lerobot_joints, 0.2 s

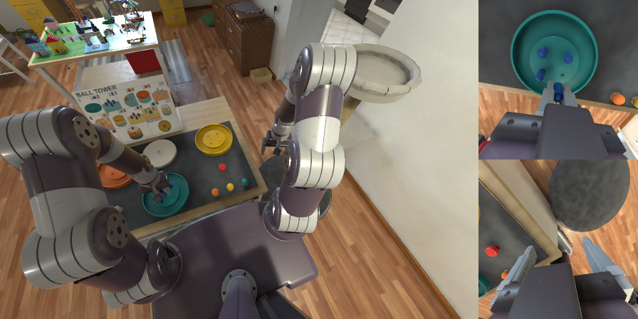R joints 24 19 21 119 0 22 0, 345 -317 921, 0 0 -100, -41 -91 0, 94. L joints 0 16 34 116 -2 14 2, 346 189 881, -1 1 -100, 1 -100 -1, 19. Torso joints 710. Base. Camera 5 -24 1570, 48 -17 -86, -34 -94 0
{"right_j1.pos": 24.1, "right_j2.pos": 18.8, "right_j3.pos": 20.6, "right_j4.pos": 118.9, "right_j5.pos": -0.2, "right_j6.pos": 21.6, "right_j7.pos": 0.1, "right_grip.pos": 100, "left_j1.pos": -0.1, "left_j2.pos": 16.3, "left_j3.pos": 34.4, "left_j4.pos": 115.6, "left_j5.pos": -1.8, "left_j6.pos": 14.2, "left_j7.pos": 2.4, "left_grip.pos": 20, "t1.pos": 710.2, "forward.pos": 0.0, "left.pos": 0.0, "turn_left.pos": 0.0}

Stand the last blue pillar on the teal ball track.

{"right_j1.pos": 24.1, "right_j2.pos": 18.8, "right_j3.pos": 20.6, "right_j4.pos": 118.9, "right_j5.pos": 0.0, "right_j6.pos": 21.6, "right_j7.pos": -0.1, "right_grip.pos": 100, "left_j1.pos": -1.8, "left_j2.pos": 18.0, "left_j3.pos": 35.7, "left_j4.pos": 114.9, "left_j5.pos": -0.1, "left_j6.pos": 11.7, "left_j7.pos": 0.3, "left_grip.pos": 0, "t1.pos": 710.2, "forward.pos": 0.1, "left.pos": -0.1, "turn_left.pos": 0.0}
